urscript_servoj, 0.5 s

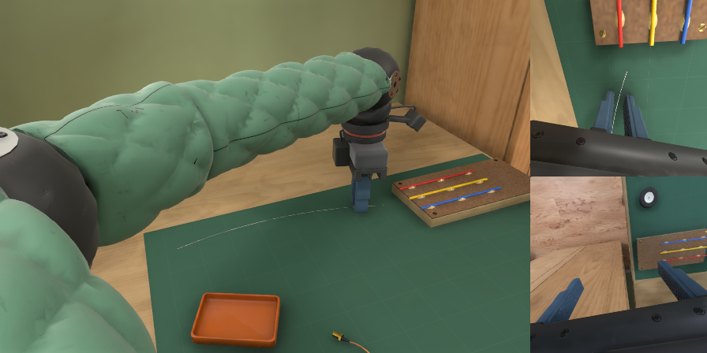R joints 116 61 -102 100 -76 99 -141, 753 -425 1017, 0 0 -100, 0 100 0, 110. L joints 95 15 -100 79 96 -82 132, 866 -81 794, 0 0 -100, -93 36 0, 16. Torso joints 478. Camera 381 264 1202, 80 -30 -52, -38 -92 -6
servoj([2.0246, 1.0727, -1.7756, 1.7501, -1.3306, 1.7204, -2.4669]) # right
rq_move(0) # right
servoj([1.6641, 0.2635, -1.7435, 1.3832, 1.6796, -1.4377, 2.3070]) # left
rq_move(219) # left
set_torso([0.478])

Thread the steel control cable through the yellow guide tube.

servoj([2.0255, 1.0729, -1.7751, 1.7512, -1.3304, 1.7211, -2.4661]) # right
servoj([1.6641, 0.2650, -1.7442, 1.3860, 1.6787, -1.4376, 2.3081]) # left
rq_move(255) # left
